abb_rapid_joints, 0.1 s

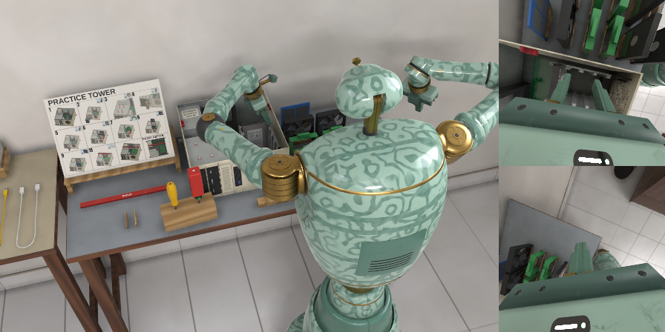R joints 123 69 -109 133 -137 119 76, 386 -338 1080, 20 -27 -94, -82 -58 -1, 0. L joints 91 32 -87 72 128 -91 -25, 584 155 1002, 2 -33 -94, -100 -1 -1, 42. Torso joints 347. Base. Camera -878 482 2238, 70 -12 -70, -22 -97 -6
T_ROB_R: MoveAbsJ [123.0,69.4,-108.7,133.5,-137.3,119.5,75.7], vmax, fine, tool0;
T_ROB_R: g_MoveTo 0.0;
T_ROB_L: MoveAbsJ [91.5,32.4,-86.7,71.8,127.6,-91.2,-25.0], vmax, fine, tool0;
T_ROB_L: g_MoveTo 41.8;
Set_torso [347.1];
Set_base [0.0,0.0,0.0];

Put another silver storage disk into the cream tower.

T_ROB_R: MoveAbsJ [123.1,69.4,-108.7,133.5,-137.3,119.6,75.6], vmax, fine, tool0;
T_ROB_L: MoveAbsJ [93.0,36.0,-88.4,86.8,125.6,-88.1,-14.8], vmax, fine, tool0;
Set_base [0.1,-0.1,0.0];
